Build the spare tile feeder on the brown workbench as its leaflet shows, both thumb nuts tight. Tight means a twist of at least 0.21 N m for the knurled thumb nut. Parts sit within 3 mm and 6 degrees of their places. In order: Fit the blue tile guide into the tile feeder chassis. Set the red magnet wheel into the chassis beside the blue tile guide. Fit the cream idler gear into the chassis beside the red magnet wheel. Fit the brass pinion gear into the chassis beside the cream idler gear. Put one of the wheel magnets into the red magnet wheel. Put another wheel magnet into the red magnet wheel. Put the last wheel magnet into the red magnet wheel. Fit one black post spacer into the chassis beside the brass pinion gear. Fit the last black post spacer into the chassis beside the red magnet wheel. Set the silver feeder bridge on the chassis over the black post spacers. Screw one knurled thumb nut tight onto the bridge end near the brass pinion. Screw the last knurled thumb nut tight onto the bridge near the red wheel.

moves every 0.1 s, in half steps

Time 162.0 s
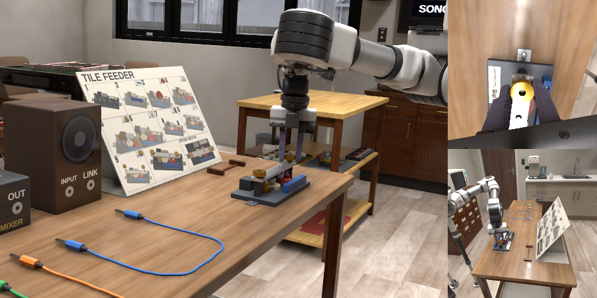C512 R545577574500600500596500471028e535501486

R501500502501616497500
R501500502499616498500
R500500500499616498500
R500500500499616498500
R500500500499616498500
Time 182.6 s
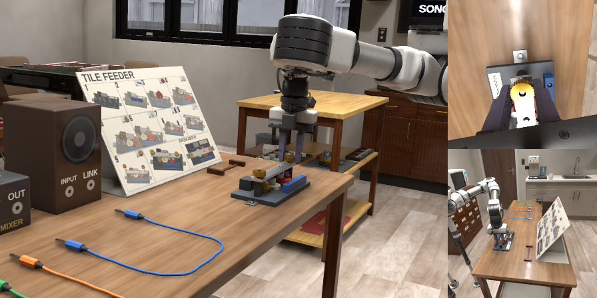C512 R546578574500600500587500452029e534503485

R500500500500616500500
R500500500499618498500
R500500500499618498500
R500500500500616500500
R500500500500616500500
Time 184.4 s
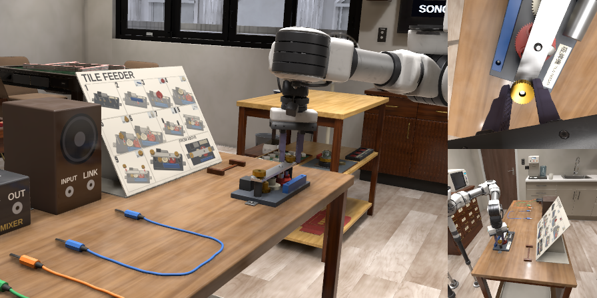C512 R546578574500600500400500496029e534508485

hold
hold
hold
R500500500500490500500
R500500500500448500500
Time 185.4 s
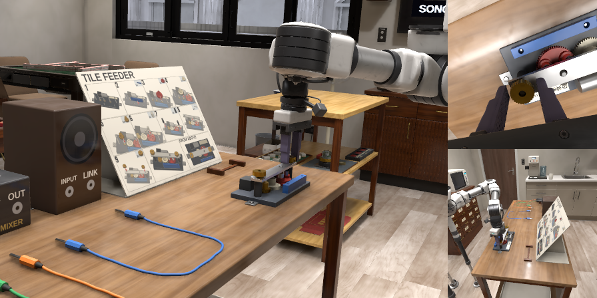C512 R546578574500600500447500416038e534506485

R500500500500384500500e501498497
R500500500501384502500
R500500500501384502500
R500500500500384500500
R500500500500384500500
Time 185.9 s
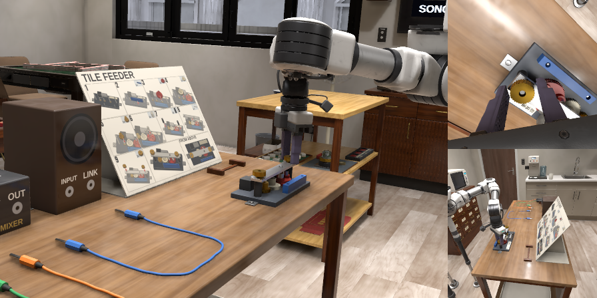C512 R546578574500600500546500411038e534504485

R500500500500384500500
R500500500500384500500e501494502
R500500500500384500500
R500500500500384500500
R500500500500384500500
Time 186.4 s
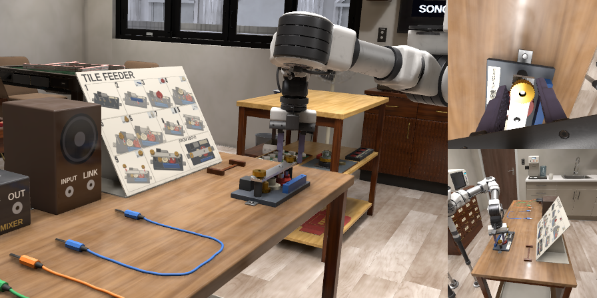C512 R546578574501600500600499496038e534502486

R500500500500384500500e501494502
R500500500499384503500
R500500500499384503500
R500500500500384500500
R500500500500384500500
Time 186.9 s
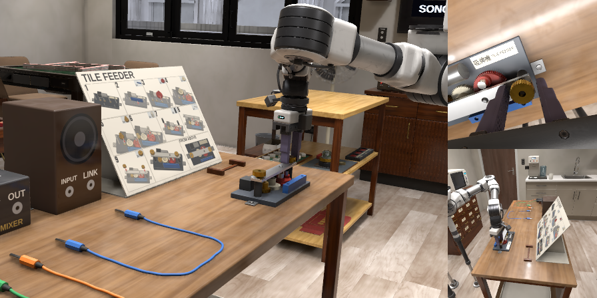C512 R546578574500600500554500584038e535499486

R500500500500384500500e502492499
R500500500501384502500
R500500500500394500500
R500500500500434500500
hold
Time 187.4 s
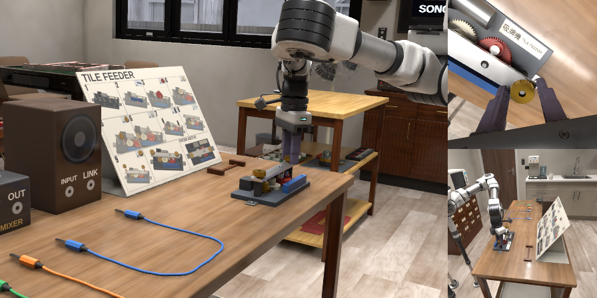C512 R546578574501600500467500594038e535496487

hold
R500500500500500500462
hold
hold
hold
hold
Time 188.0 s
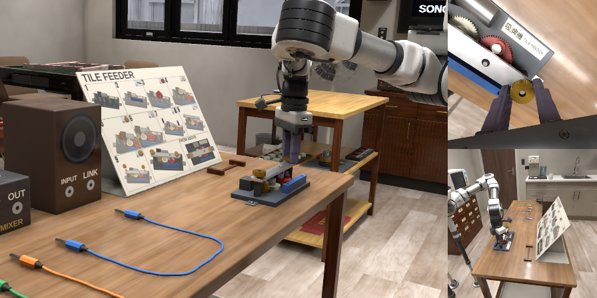C512 R546578574500600500465500594029e535496487

hold
hold
R500500500500530500500
R500500500500576500500
R500500500500608500500
R500500500500618500500
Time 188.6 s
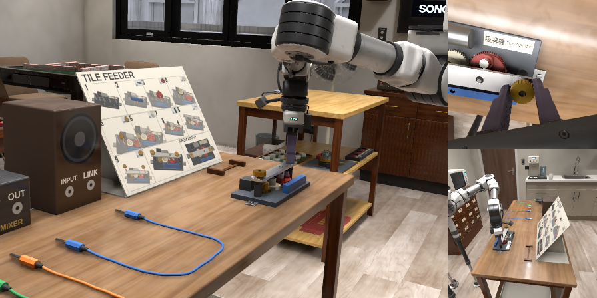C512 R546578574500600500520500598029e535497487

R500500500500618500500e497518499
R500500500500618500500
R500500500500618500500
R500500500499618498500
R500500500499618498500
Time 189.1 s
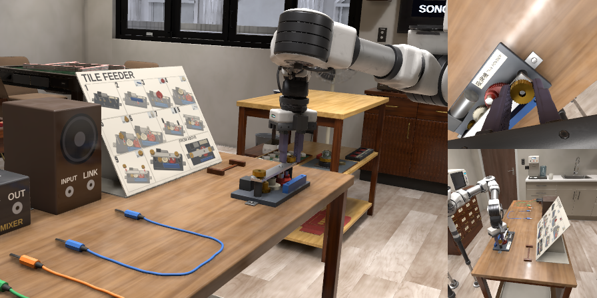C512 R546578574500600500595500530029e535501486

R500500500500618500500
R500500500500620500500
R500500500499620498500
R500500500499618498500
R500500500499618498500e498516496
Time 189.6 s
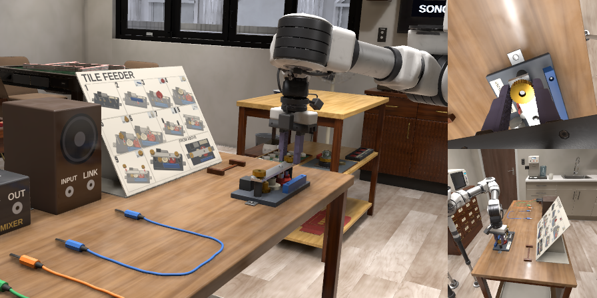C512 R545578574500600500572500431029e534503486

R500500500499618498500
R500500500499618498500
R500500500499618498500
R500500500499618498500
R500500500499618498500
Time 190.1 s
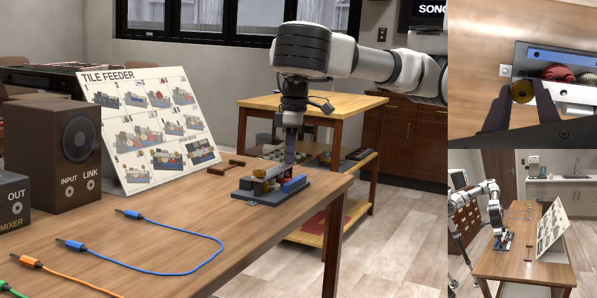C512 R545578574500600500474500403029e534506485

R500500500499620498500
R500500500500610500500
R500500500500596500500
R500500500500578500500
R500500500500562500500
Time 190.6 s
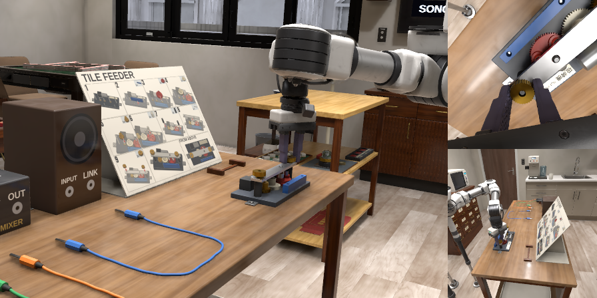C512 R546578574500600500410500456029e534507485

R500500500500540500500
hold
hold
R500500500500506500500
R500500500500522500500
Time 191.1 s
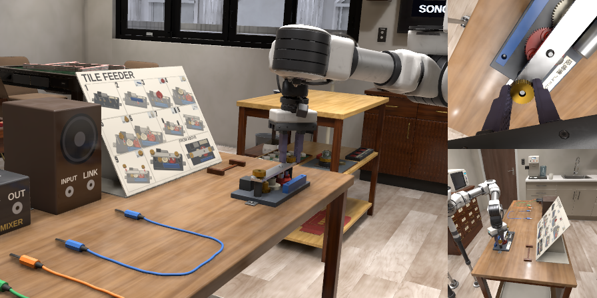C512 R546578574500600500405500469028e534507485

R500500500500536500500
R500500500500530500500
hold
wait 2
R499500498500502500514
hold
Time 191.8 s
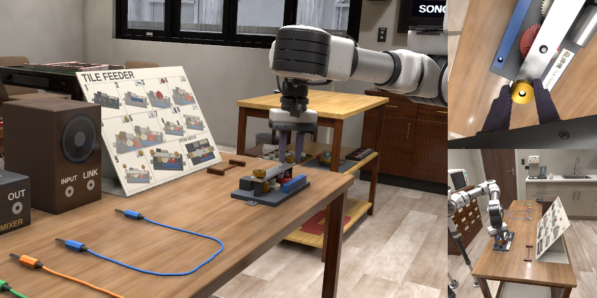C512 R546578574500600500401500484028e534507485

hold
hold
R500500500
hold
R500492500
R500480500
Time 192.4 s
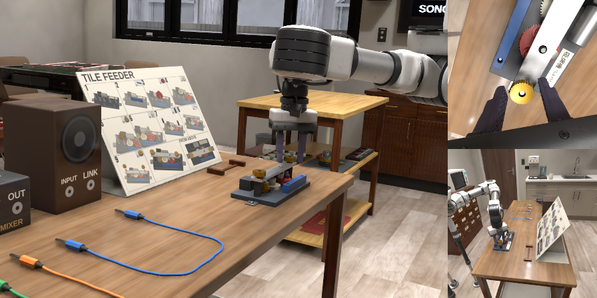C512 R545578574500600500401500485043e534507485

R500462500
R500442500
R509428516
R524424544
R538436566
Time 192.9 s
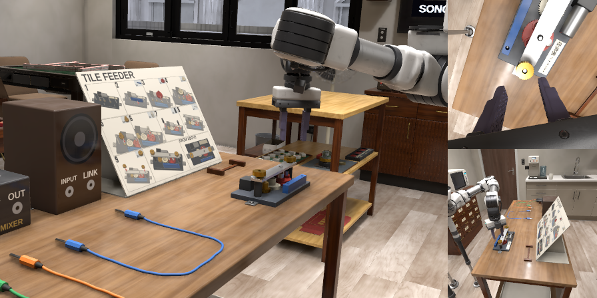C512 R548563578500600500401500485043e534499488

R543452574
R535472559
R516488530
hold
hold
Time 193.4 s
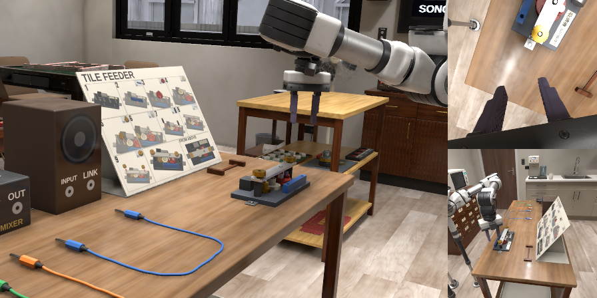C512 R554556589500600500401500485043e529494502

hold
R500500500
hold
hold
hold
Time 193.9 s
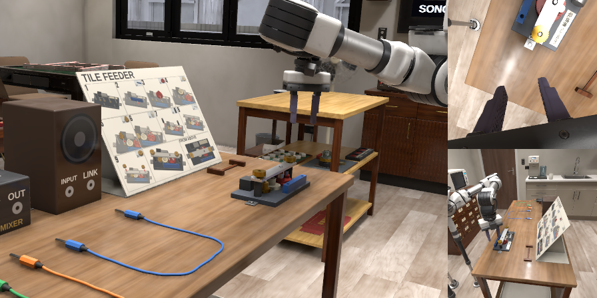C512 R554556589500600500401500485043e529494502

hold
hold
hold
hold
hold
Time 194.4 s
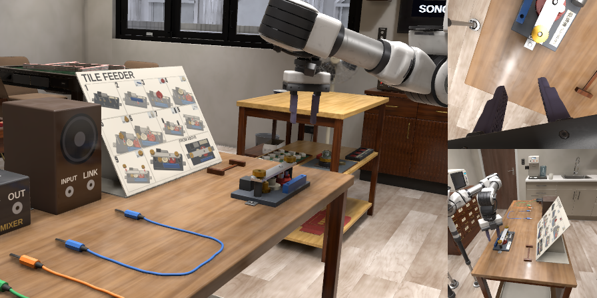C512 R554556589500600500401500485043e529494502

done
